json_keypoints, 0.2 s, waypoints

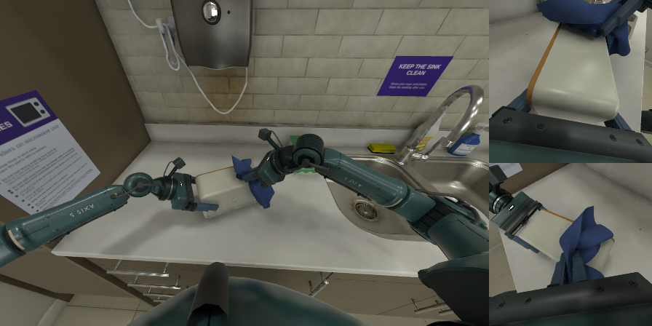R 471 -78 135, 42 57 -71, 81 -58 2, 9. L 476 49 63, 19 -80 -57, -97 -23 0, 100. Base. Head -9 40. Camera 113 -13 495, 76 -11 -64, -15 -99 0
{"right": {"points": [420.1, -146.4, 219.2, 458.9, -69.7, 134.3, 482.4, -86.5, 134.8]}, "left": {"points": [453.8, 145.3, 131.0, 418.1, 35.3, 63.1, 534.5, 62.6, 63.0]}, "base": [0.0, 0.0, 0.000], "head": [-0.150, 0.700]}

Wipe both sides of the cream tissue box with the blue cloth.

{"right": {"points": [420.2, -144.8, 212.9, 458.5, -69.4, 126.7, 480.1, -84.9, 126.8]}, "left": {"points": [454.6, 144.9, 131.4, 421.7, 35.9, 63.2, 532.3, 61.9, 62.9]}, "base": [-0.1, 0.1, 0.000], "head": [-0.148, 0.699]}
